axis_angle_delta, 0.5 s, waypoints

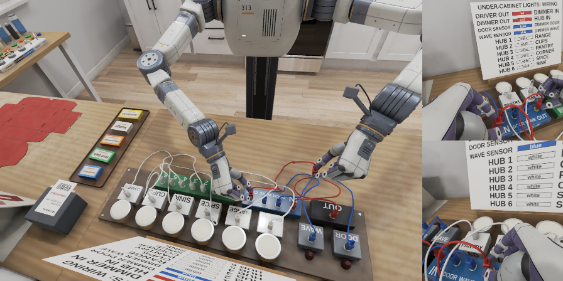R 697 48 871, -2 71 -70, 100 -2 -5, 2, tips 15 34 124, 17 57 126, 7 45 62, -10 43 56, -22 42 51. L 645 216 960, -1 -57 -82, -100 2 0, 2, tips 16 -35 124, 16 -58 126, 7 -45 63, -10 -43 56, -22 -42 51. Base. Camera 1011 91 1485, -61 -25 -75, -25 96 -12

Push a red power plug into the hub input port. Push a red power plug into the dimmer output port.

right position: 0.0 0.0 -0.6; rotation: -0.99 -0.08 0.07 0.1; gripper: 0.0; thumb: 0.1 1.1 -0.3; index: 0.1 -1.0 -0.4; middle: 0.0 -0.1 0.1; ring: 0.0 0.0 0.0; little: 0.0 0.0 0.0
left position: 0.0 0.0 0.0; gripper: 0.0; thumb: 0.1 -0.7 -0.2; index: 0.1 0.8 -0.3; middle: 0.0 0.0 0.0; ring: 0.0 0.1 0.0; little: 0.0 0.0 0.0
base: 0.0 0.0 0.0
